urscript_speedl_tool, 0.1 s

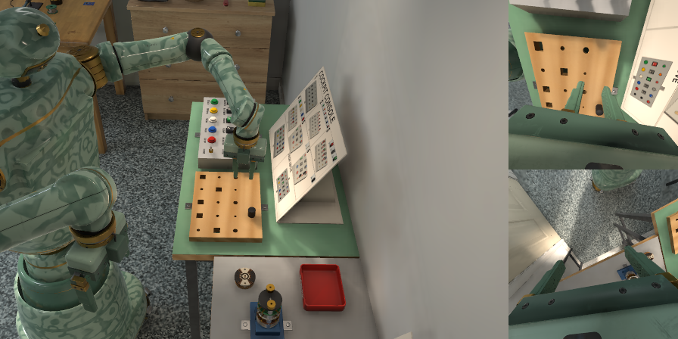R -224 710 473, 0 100 0, 26 0 97, 110. L 19 896 954, -1 100 1, 99 1 -12, 33. Base. Camera 969, 4 68 73, 100 -5 0

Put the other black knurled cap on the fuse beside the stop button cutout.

speedl(in_tool([0.000, 0.000, 0.000, 0.00, 0.00, 0.00]), a=5) # right
rq_move(0) # right
speedl(in_tool([-0.107, 0.012, -0.004, 0.00, 0.00, -1.98]), a=5) # left
rq_move(178) # left
set_base([0.000, 0.000, 0.00])
